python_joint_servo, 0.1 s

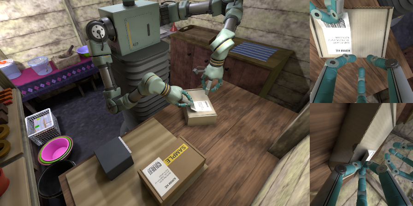R joints 20 11 -27 123 66 -99 20, 477 13 913, 46 64 -62, 36 50 79, 0, tips 0 -6 146, 6 5 146, -4 5 147. L joints 103 30 -118 103 122 -77 83, 485 139 940, -3 -5 -100, -100 10 3, 31, tips 0 24 147, 21 -11 146, -21 -12 146. Torso joints 397. Base. Camera 809 -439 1435, -60 42 -68, 62 78 -6
right.servo_j([0.344, 0.190, -0.466, 2.141, 1.154, -1.724, 0.350])
right.gripper.move(0.000)
right.move_thumb(0.000, -0.006, 0.146)
right.move_index(0.006, 0.005, 0.146)
right.move_middle(-0.004, 0.005, 0.147)
left.servo_j([1.804, 0.525, -2.063, 1.791, 2.123, -1.341, 1.454])
left.gripper.move(0.031)
left.move_thumb(0.000, 0.024, 0.147)
left.move_index(0.021, -0.011, 0.146)
left.move_middle(-0.021, -0.012, 0.146)
torso.move(0.397)
base.move(0.000, 0.000, 0.000)

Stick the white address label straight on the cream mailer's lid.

right.servo_j([0.344, 0.190, -0.466, 2.139, 1.154, -1.723, 0.349])
right.gripper.move(0.013)
right.move_thumb(0.000, 0.010, 0.136)
right.move_index(-0.014, -0.008, 0.132)
right.move_middle(0.016, -0.009, 0.130)
left.servo_j([1.805, 0.525, -2.063, 1.793, 2.122, -1.341, 1.455])
left.gripper.move(0.032)
left.move_index(0.021, -0.012, 0.146)
